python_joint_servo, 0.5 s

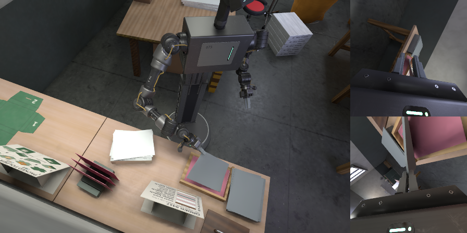R joints 29 32 -40 99 -46 -25 -21, 561 -112 226, 47 63 -62, -62 -27 -74, 4. L joints -53 24 -15 134 25 -20 -83, 259 300 209, 86 0 -50, 50 0 86, 22. Torso joints 937. Base. Camera 963 -454 1386, -50 16 -85, 17 98 8
right.servo_j([0.504, 0.560, -0.706, 1.727, -0.794, -0.432, -0.360])
right.gripper.move(0.004)
left.servo_j([-0.927, 0.413, -0.267, 2.344, 0.433, -0.342, -1.449])
left.gripper.move(0.022)
torso.move(0.937)
base.move(0.000, 0.000, 0.000)

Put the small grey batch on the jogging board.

right.servo_j([0.276, 0.584, -0.736, 1.661, -0.489, -0.306, -0.741])
right.gripper.move(0.000)
